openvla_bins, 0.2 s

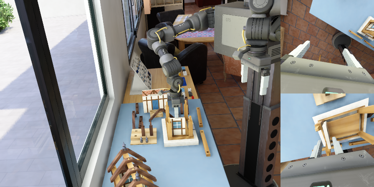R 209 118 1578, 10 90 43, 7 -43 90, 34. L 416 -31 1009, 10 90 43, -21 -40 89, 110. Base. Camera 978, -10 -90 -42

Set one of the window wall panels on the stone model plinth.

128 129 128 128 128 128 79 128 128 128 128 128 128 255 128 128 128
